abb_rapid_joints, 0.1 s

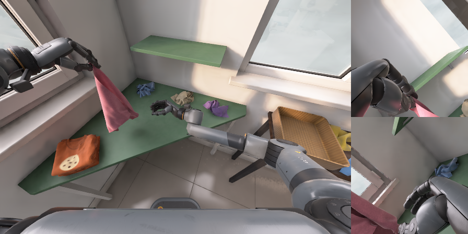R joints 41 38 -70 90 17 15 123, 549 115 952, -28 96 -8, 96 28 -1, 27, tips 17 25 124, 25 69 124, 6 69 124, -15 69 121. L joints -18 77 38 133 101 -35 -4, 517 279 1209, 53 -39 -75, -61 44 -66, 0, tips 16 -42 123, 24 -51 125, 6 -50 126, -13 -47 121. Torso joints 657. Base. Head 0 50. Camera 127 0 1407, 64 0 -77, 0 -100 0
T_ROB_R: MoveAbsJ [41.0,37.6,-69.9,90.0,16.5,14.9,122.9], vmax, fine, tool0;
T_ROB_R: g_MoveTo 26.8;
T_ROB_R: Set_thumb [16.6,25.3,123.8];
T_ROB_R: Set_index [25.5,68.5,124.5];
T_ROB_R: Set_middle [5.6,68.7,124.4];
T_ROB_R: Set_ring [-14.6,69.3,121.2];
T_ROB_L: MoveAbsJ [-17.8,77.4,38.3,133.0,100.6,-34.9,-4.1], vmax, fine, tool0;
T_ROB_L: g_MoveTo 0.0;
T_ROB_L: Set_thumb [15.5,-42.4,123.4];
T_ROB_L: Set_index [23.8,-51.3,125.1];
T_ROB_L: Set_middle [5.6,-50.5,126.3];
T_ROB_L: Set_ring [-12.6,-47.4,121.2];
Set_torso [656.9];
Set_base [0.0,0.0,0.0];
Set_head [0.1,50.5];

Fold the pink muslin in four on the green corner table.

T_ROB_R: MoveAbsJ [39.3,36.8,-68.2,90.6,16.3,13.1,121.8], vmax, fine, tool0;
T_ROB_R: g_MoveTo 27.2;
T_ROB_R: Set_thumb [16.4,25.0,123.9];
T_ROB_R: Set_index [25.3,68.8,125.2];
T_ROB_R: Set_middle [5.6,68.9,124.5];
T_ROB_R: Set_ring [-14.9,69.2,121.2];
T_ROB_L: MoveAbsJ [-23.1,79.3,39.1,136.6,85.7,-29.7,10.3], vmax, fine, tool0;
T_ROB_L: Set_thumb [20.8,-70.4,109.3];
T_ROB_L: Set_index [22.9,-33.7,117.1];
T_ROB_L: Set_middle [5.6,-38.9,119.9];
T_ROB_L: Set_ring [-13.1,-47.7,121.2];
Set_torso [657.9];
Set_base [-0.1,0.0,0.0];
